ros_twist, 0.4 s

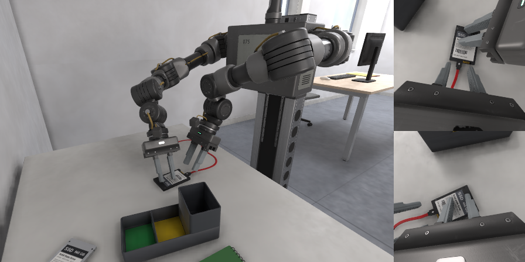R 645 58 752, 16 53 -83, 96 -28 0, 28. L 555 69 767, 52 -4 -85, -8 -100 0, 40. Camera 951 549 1149, -61 -69 -39, -75 66 0

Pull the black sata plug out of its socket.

right_twist: {linear: {x: -0.001, y: -0.002, z: -0.007}, angular: {x: 0.00, y: 0.00, z: 0.00}}
right_gripper: {position: 0.028}
left_twist: {linear: {x: 0.013, y: 0.001, z: -0.018}, angular: {x: 0.00, y: 0.00, z: 0.00}}
left_gripper: {position: 0.040}
